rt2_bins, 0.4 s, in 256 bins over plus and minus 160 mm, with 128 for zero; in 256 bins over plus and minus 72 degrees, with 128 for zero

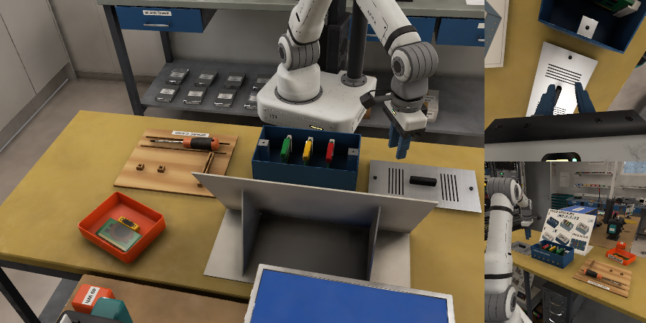R 438 415 993, 1 0 -100, -77 -63 -1, 32. Camera 1295 542 1712, -62 -40 -67, -49 87 -7

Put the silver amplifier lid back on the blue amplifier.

0 116 174 99 127 128 93 174
